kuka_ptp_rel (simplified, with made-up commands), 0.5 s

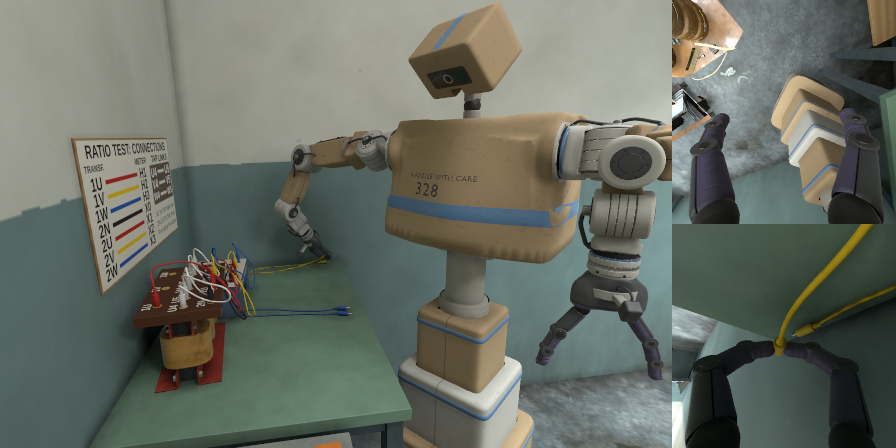R joints 40 90 -116 75 -52 9 167, -116 -665 39, -62 -1 -79, 2 -100 0, 7, tips 0 -17 129, 0 7 130. L joints 102 60 -104 141 -83 0 -71, 251 330 182, 0 0 -100, 47 -88 0, 126, tips 0 75 146, 0 -74 147. Torso joints 533. Base. Camera 880 400 531, -69 -69 -23, -70 71 -3

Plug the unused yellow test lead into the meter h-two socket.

R: PTP_REL {A1 -2.20, A2 16.58, A3 5.69, A4 25.37, A5 9.38, A6 -20.15, A7 -18.56}
R: GRIP(0.0)
R: SET_thumb({thumb_x 0.0, thumb_y 4.6, thumb_z -2.5})
R: SET_index({index_x 0.0, index_y -6.2, index_z -4.5})
L: PTP_REL {A1 -0.17, A2 -0.10, A3 -0.08, A4 -0.17, A5 0.08, A6 -0.18, A7 -0.08}
SET_torso({t1 0.8})
